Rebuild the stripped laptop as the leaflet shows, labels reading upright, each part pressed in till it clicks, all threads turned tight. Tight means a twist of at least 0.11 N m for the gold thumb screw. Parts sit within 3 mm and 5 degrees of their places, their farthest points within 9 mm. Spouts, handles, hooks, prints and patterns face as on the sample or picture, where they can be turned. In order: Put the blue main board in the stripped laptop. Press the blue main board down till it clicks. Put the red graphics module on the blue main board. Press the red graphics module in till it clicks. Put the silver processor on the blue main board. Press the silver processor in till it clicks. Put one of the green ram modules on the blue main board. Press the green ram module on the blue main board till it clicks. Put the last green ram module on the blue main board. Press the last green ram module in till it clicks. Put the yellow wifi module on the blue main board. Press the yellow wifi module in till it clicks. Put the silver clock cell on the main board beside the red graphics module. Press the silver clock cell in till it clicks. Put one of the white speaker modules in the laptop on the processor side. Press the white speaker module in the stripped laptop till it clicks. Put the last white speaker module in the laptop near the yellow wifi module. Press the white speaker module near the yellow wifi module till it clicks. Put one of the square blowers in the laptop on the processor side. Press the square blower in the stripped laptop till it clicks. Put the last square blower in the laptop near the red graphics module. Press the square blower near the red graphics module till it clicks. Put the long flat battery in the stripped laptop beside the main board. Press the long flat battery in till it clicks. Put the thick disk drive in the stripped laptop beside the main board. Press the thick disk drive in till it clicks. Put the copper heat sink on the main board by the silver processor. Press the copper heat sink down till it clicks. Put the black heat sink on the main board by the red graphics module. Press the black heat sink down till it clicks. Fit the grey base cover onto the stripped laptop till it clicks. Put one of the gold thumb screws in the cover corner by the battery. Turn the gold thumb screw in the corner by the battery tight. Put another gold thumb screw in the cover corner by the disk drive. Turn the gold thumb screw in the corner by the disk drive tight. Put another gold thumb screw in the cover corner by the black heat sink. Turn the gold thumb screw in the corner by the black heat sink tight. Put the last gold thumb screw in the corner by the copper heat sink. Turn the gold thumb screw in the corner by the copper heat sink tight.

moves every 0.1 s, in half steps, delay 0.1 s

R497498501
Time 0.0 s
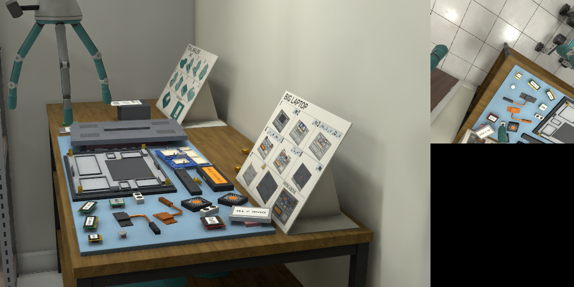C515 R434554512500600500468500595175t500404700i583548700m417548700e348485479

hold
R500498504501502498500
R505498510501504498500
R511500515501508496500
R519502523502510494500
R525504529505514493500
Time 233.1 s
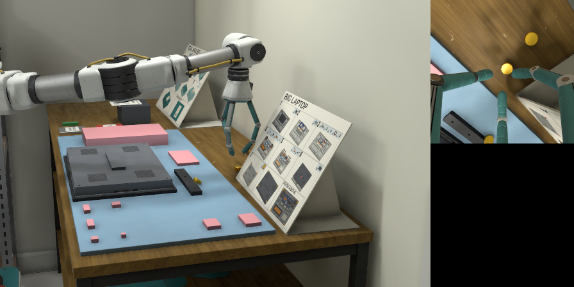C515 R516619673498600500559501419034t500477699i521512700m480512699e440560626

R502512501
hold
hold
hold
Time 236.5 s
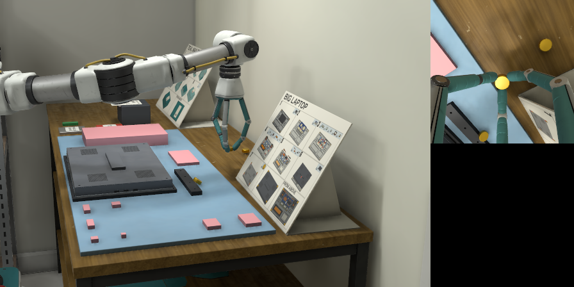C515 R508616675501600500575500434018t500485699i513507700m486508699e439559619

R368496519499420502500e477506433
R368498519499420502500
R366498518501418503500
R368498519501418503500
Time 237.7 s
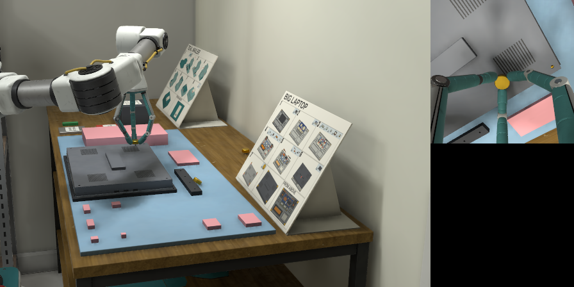C515 R439615684501600500570499571018t500485699i513507700m486508699e431561598

R370498518501420503500e509496521
R370496518501420503500e513494533
R378498516499422502500e518498541
R386498516499428502500e520498549
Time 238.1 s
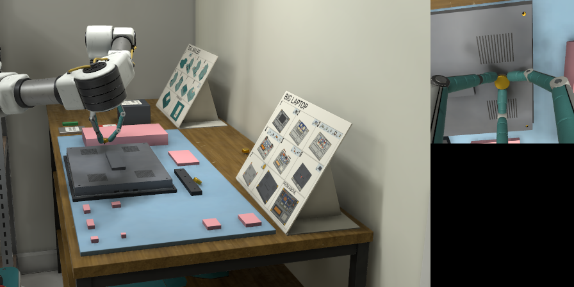C515 R415615688500600500526500597018t500485699i513507700m486508699e433560603

R404498514499442502500e517496545
R423498510499458502500t500505499i491495497
R443498508499476502500
R461498506
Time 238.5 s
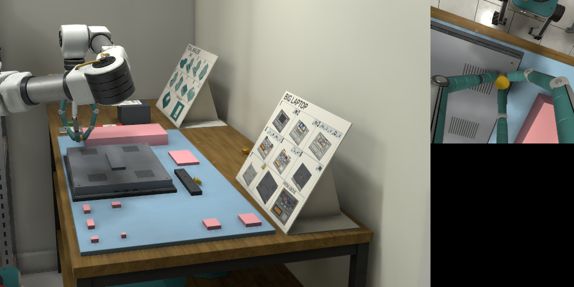C515 R396615690500600500486500599018t500485699i513507700m486508699e437558615

R479498505
hold
hold
hold
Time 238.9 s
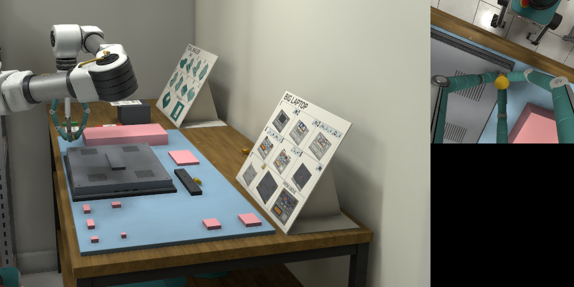C515 R392615691500600500483500599018t500485699i512507700m485508699e438557617

R497506501
R496512500
R496516500
R496516500
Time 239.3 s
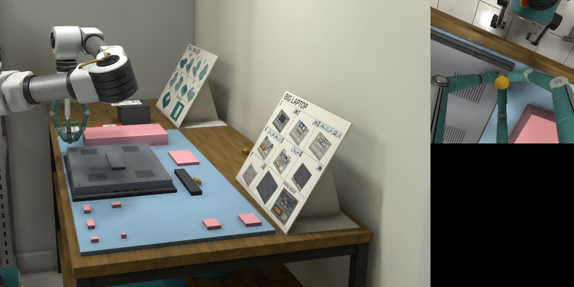C515 R392617691499600500483500599018t500485699i512507700m485508699e438558617

R497516501
R497514501
R497510501
R497508501
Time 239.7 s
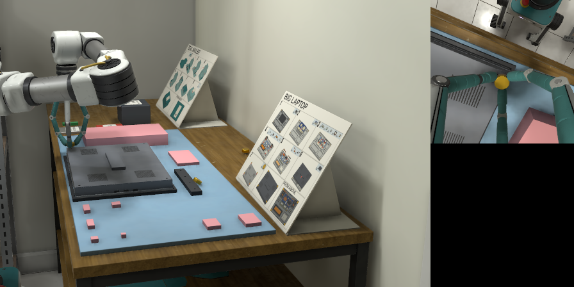C515 R392620691499600500483500599018t500485699i512507700m485508699e438560617

hold
R497504501
hold
hold
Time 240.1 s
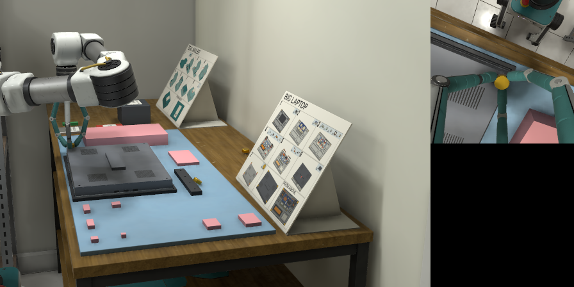C515 R392621691500600500483500599018t500485699i513507699m486508699e438561617

hold
R499502502500530500500t500507498i490495496e495496485
R500502500500562500500m509495498
R500502500501598498500i489495496e491480479
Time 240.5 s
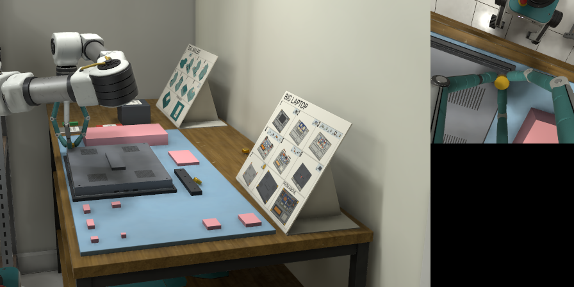C515 R392621691499600500493500600018t500485699i513507699m486508699e438561617

R499502502501620498500
R499502502500634500500e488472480
R497502501500640500500
R498502499500642500500e487472484
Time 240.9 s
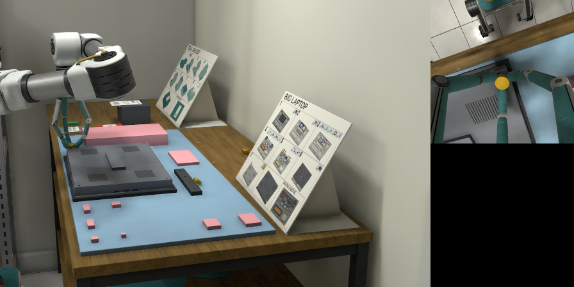C515 R392621691500600500562500579018t500485699i513507699m486509699e437556615

R498504499500642500500e487470480
R498502499500640500500
R498502499500640500500e486472486
R497502501500640500500
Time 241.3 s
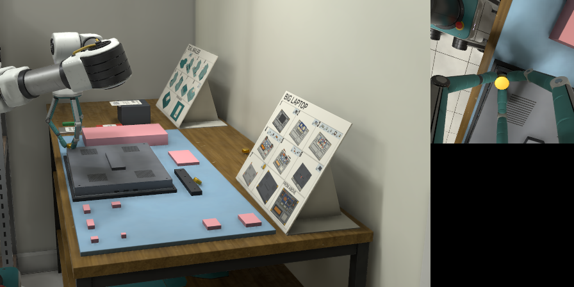C515 R392621691500600500600500503018t500485699i512507699m486508699e435549613

R499500502500640500500e484466487
R497498501500640500500
R497498501500640500500m508493497
R497498501500640500500
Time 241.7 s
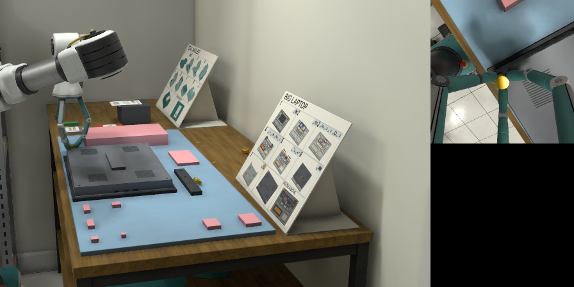C515 R392621691500600500566500425018t500485699i513506699m487510699e432543612

R497498501500640500500i488497496m507490496e478464489
R497498501500640500500
R497498501500640500500
R497498503500640500500e478462491
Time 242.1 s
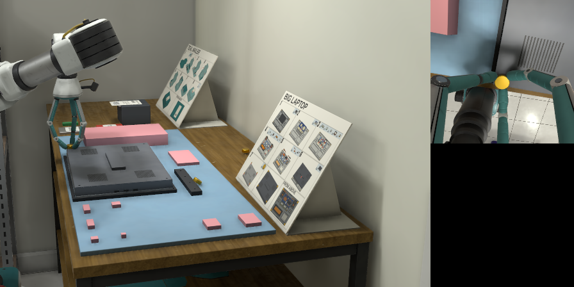C515 R393621690500600500485500401018t500485699i513506699m486509699e429536611

R497498503500640500500
R497498503498640499500
R499498504500640500500e477466493
R499498504500640500500
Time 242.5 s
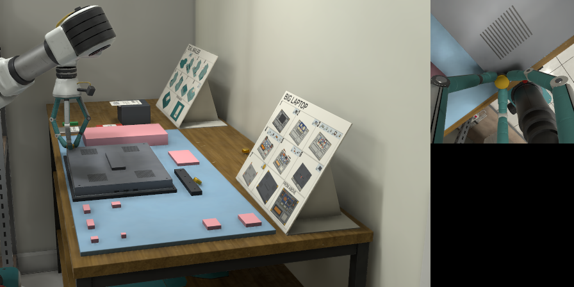C515 R392621690500600500414500448018t500485699i513507699m487509699e426529611

R499498504500638500500e472462493
R499498504500638500500
R499498504500636500500t500508497i488497496m506490497e483480495
R499498504500622500500
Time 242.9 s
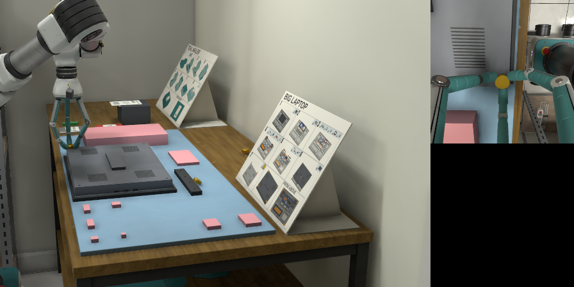C515 R392621690500600500405500532018t500485699i514507699m487509699e421521611

R500498504500600500500
R500498504500562500500
hold
hold
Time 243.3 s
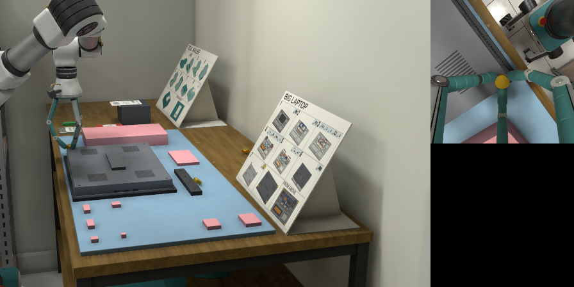C515 R392621690500600500436500577018t500485699i513507699m486508699e418518612

hold
hold
Rt500504499i494499498m503496499
R499496504500492500500t500501500i500500501m500500501
R499496504500478500500t500499500i501500500m499500500
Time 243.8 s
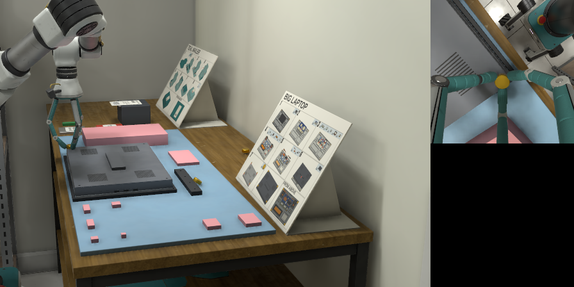C515 R392621690499600500437500578019t500485699i514507699m486509699e418518612

R499494502500460500500t500498500i501501500m498500500
R499496502501426498500t500498499i501502499m498501499
R497496501501394498500t500498500
R497498501500374500500t500499500e528546489
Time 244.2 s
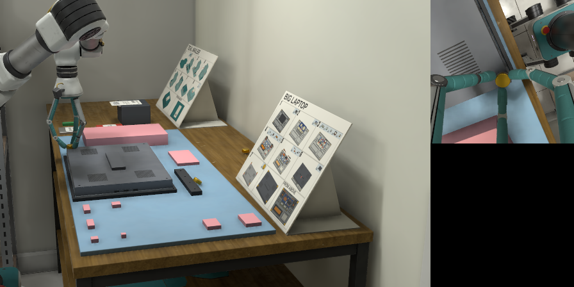C515 R393621691500600500416500554024t500482699i516508699m485509699e420520611

R497498501500370500500
R497498501500368500500t500499500i501501500m499500500
R497500501500368500500m499500501e526548495
R497500501500366500500m499500501
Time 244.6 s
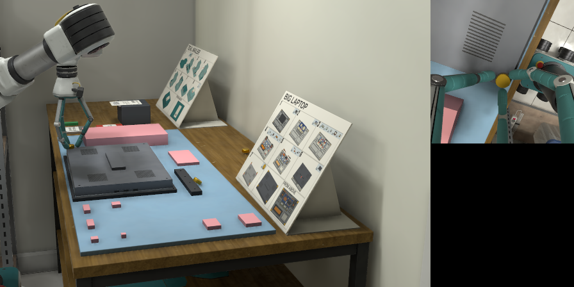C515 R392621691500600500403500476026t500481699i517509699m484510699e425528611

R497498501501366498500e518542498
R497498501501368498500i500501500m499500500
R497498501500368500500t500499501e515536495
R497498501500368500500
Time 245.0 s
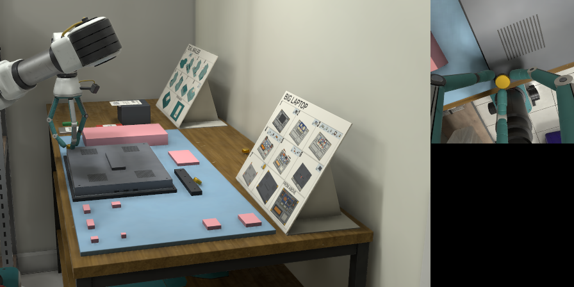C515 R393621691500600500462500407028t500480699i517510699m482510699e430537611

R497498501500366500500
R497498501500366500500e515542500
R497500501500366500500
R497498501501368498500e512538498
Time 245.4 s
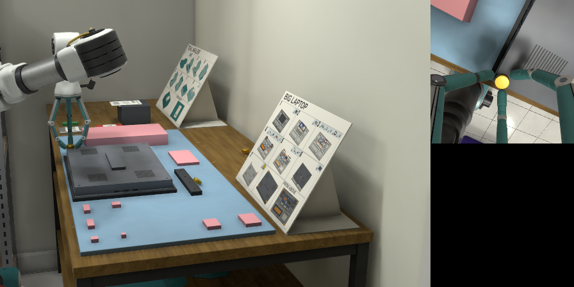C515 R393621691500600500534500406028t500479700i517510699m482510699e432542612

R497498501501368498500
R497498501500368500500e510536497
R497500501500366500500
R497498503500366500500e509534499
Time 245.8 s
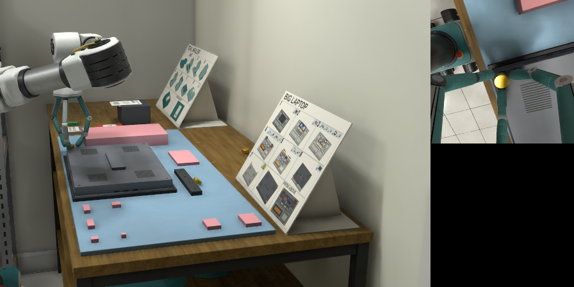C515 R393621691500600500592500462028t500479700i517510699m482510699e434548613

R497498501500366500500
R497498501500368500500e506534500
R497498501500368500500
R497498501500368500500
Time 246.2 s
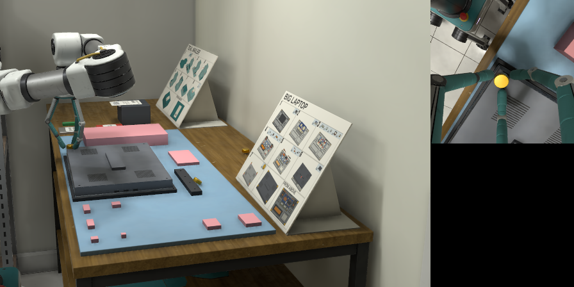C515 R393621691500600500590500543028t500479700i517510699m482510699e436554614

R497498501500366500500e506536502
R497500501500366500500
R497502501501370498500t500504499i498499500m503499500e504532501
R497502503501384498500t500506499i497498500m504498500
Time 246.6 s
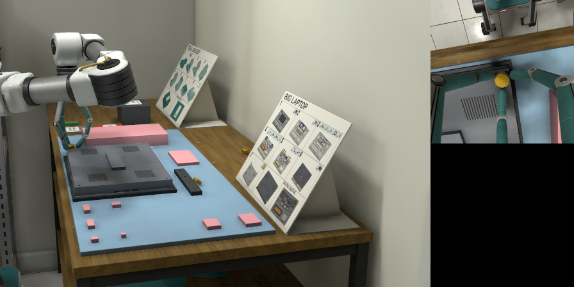C515 R392621691499600500529500596028t500479700i517510699m482510699e438560616

R497500501498404499500t500505500i497498500m504498500
R497498501498440499500t500500501i497498500m504498500
R499498502500472500500t500499500i496498500m504498500
Rt500502500i500499500m501500500
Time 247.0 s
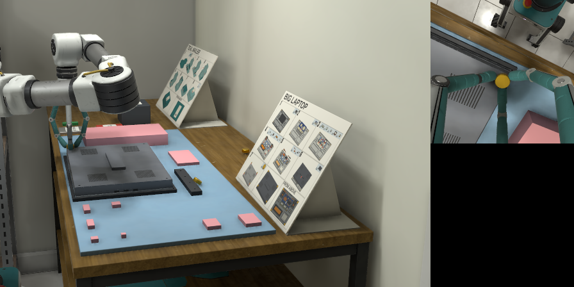C515 R393621691500600500476500597021t500483700i515509700m486508700e439565618

Rt500507498i495496498m505497498
Rt500510497i490494496m510495496
hold
Rt500505499i493496498m506497498
R497498503500504500500i493495498
R495498502498530499500e497488490
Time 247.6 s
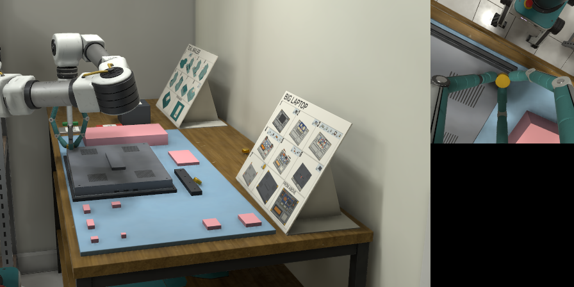C515 R393621691499600500475500597018t500485699i514509699m488507699e439565617

R495498502498562499500t500506498
R496498500500598500500
R496498500500622500500t500507497i492497497m507496497e491478479
R496498500500636500500t500508497i491497497m507495497
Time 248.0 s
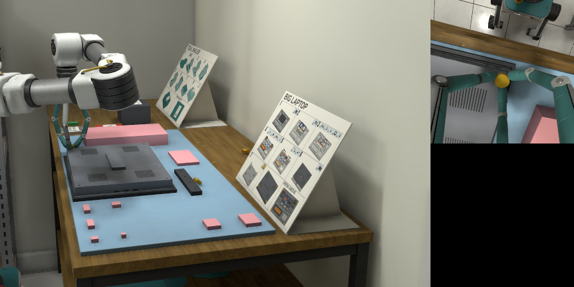C515 R393621690500600500517500599019t500484700i515507699m488508699e438561616

R495498502500640500500i489497497m508493497e488468480
R497498503500642500500t500507498i491496497m507494497
R497498503500642500500t500508498i490496497m509493497e487470484
R497498503500642500500t500507498i492496497m508494497
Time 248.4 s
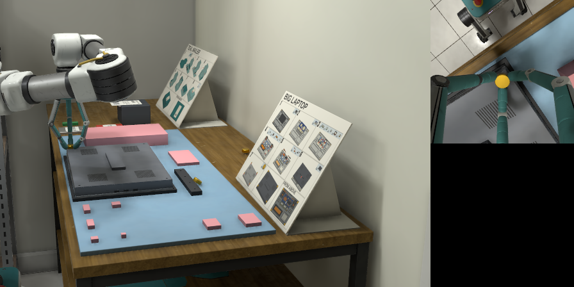C515 R392621690500600500580500560018t500485699i514509699m488507699e437556615

R497498503500642500500t500508498i490496497m509493497e486468482
R499498504500642500500m510493496
R499498504500642500500e484468485
R499498504501642498500
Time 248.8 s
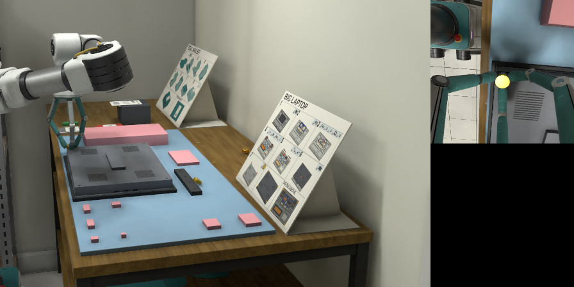C515 R392621690500600500597500475018t500485699i513509699m487508699e435550614

R499498504501642498500e484468485
R499498504500642500500
R499498504500642500500e482466485
R499498502500642500500
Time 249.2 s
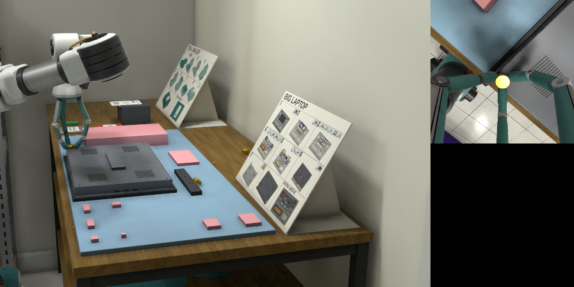C515 R392621690500600500542500409018t500485699i513509699m488508699e433544613

R499498502500642500500e478466485
R499498502500642500500
R499498502498642499500t500505499i492497498m506494498e482464486
R499498502498642499500t500506498i492496497m507494497
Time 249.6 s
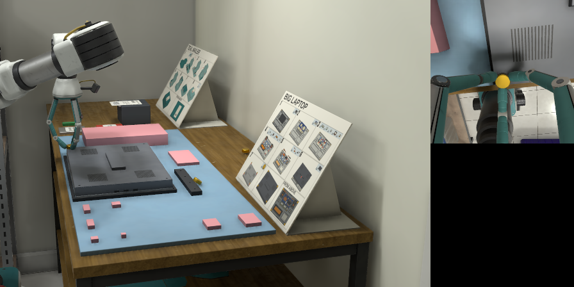C515 R392621691500600500456500410018t500485699i513509699m488508699e430537611

R499498502498642499500t500505498i492497497m506494497e478462491
R498498499500642500500t500506498m507494497
R498498499501642498500i490496497m508492497e472460489
R497498501500642500500t500505499i492497498m506494498
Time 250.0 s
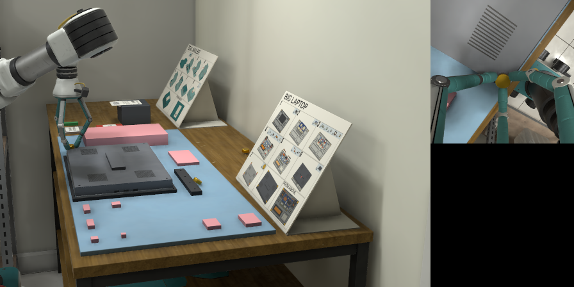C515 R392621691500600500403500477019t500485699i514509699m488508699e426529611

R497498501500638500500e470458495
R497498501500622500500
R497498501500598500500t500506498
R497498501500562500500
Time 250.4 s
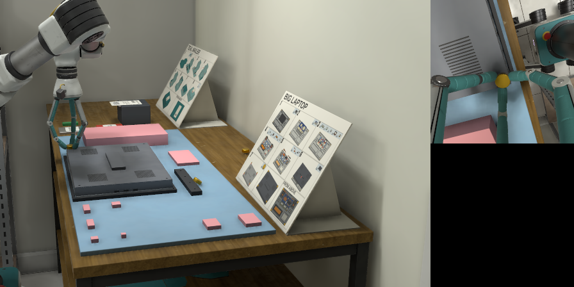C515 R392621691500600500419500558019t500485699i514509699m488508699e421521611

hold
hold
hold
hold
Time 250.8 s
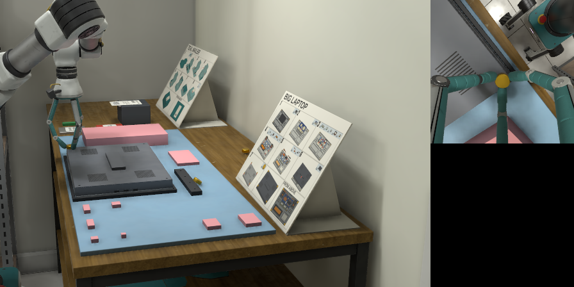C515 R392621691500600500437500578019t500485699i514509699m487507699e419519611

R497498501500498500500t500503499i496499499m503498499
R497496501500494500500t500499500i500500501m501500500
R497496501500480500500i501500500m499500500
R497494501500460500500t500498500i501501500m499501500
R497496501498426499500t500498500i502501499m498501500
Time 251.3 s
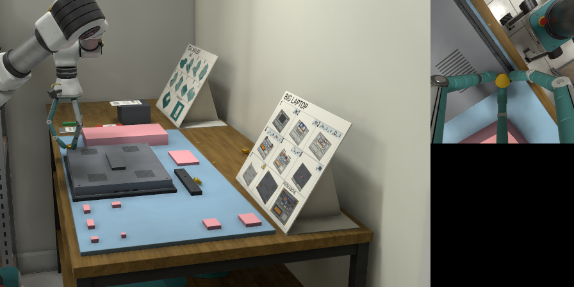C515 R392621691500600500431499573021t500483699i515510700m486508700e419520611

R497496501498396499500t500497500i503501500m498502500e520532497
R497498503500376500500t500498500i502501500
R497498501500370500500i501500500m498501500
R497498501500368500500e524544492
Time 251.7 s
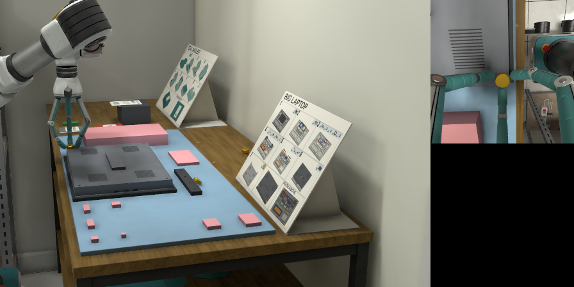C515 R392621691500600500401500517027t500480699i517511700m484510700e423525611

R497498501500366500500
R497498503500366500500
R497500501500366500500e520544497
R497500501501368498500
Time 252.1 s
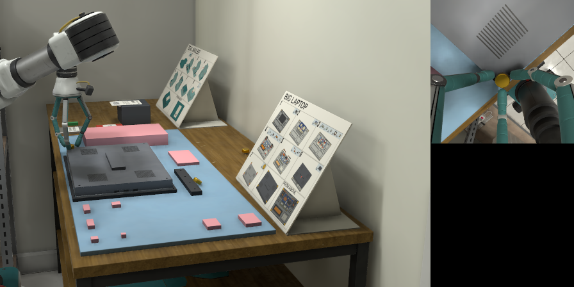C515 R392621691500600500421499438028t500480699i517511700m483510700e427533611

R497498501501368498500e516536493
R497498501500368500500
R497498501500366500500e514540497
R497498501500366500500
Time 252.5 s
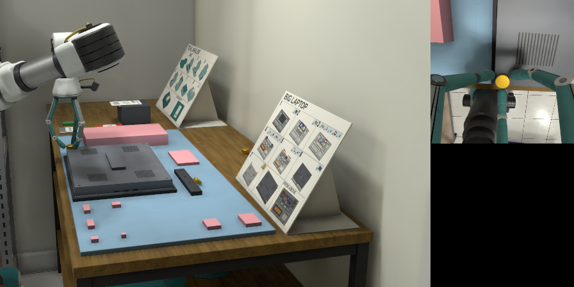C515 R392621691500600500493500400028t500480699i517511700m483510700e431539612

R497498501500366500500e512538496
R497498501500368500500
R497498501500368500500
R497498501500368500500e510538495
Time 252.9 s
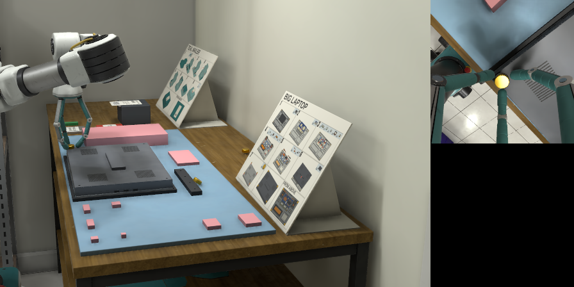C515 R392621691500600500569500428028t500480699i517511700m483510700e433545613

R497498501500366500500
R497498501500366500500e508534497
R497500501500368500500
R497498501500368500500
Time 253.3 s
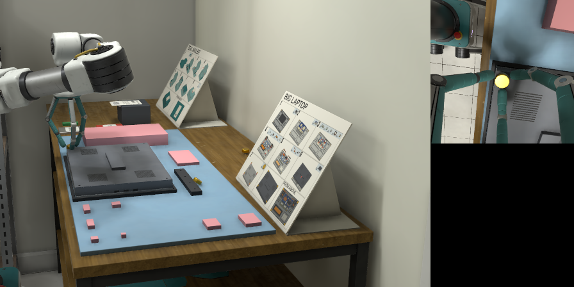C515 R392621690500600500599500513028t500480699i517511700m483510700e436553614

R497498501500368500500e506534500
R497498503500366500500
R497498503501366498500
R497500501501366498500e506538502
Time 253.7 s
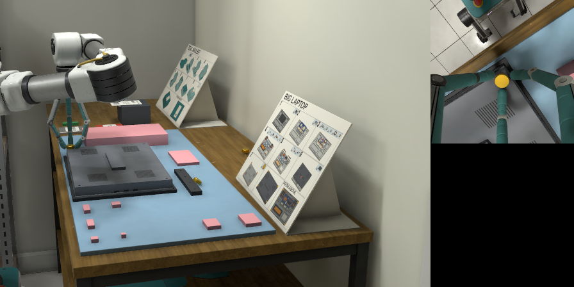C515 R392621691499600500565500576028t500480699i517511700m483510700e437558615

R497502501500370500500t500503500i498498500m503498500
R497502501498384499500t500505500i496497500m505497500e506532502
R497500503498404499500t500505500i496497500m505497500
R497498501500440500500t500501500i496497500m505497500
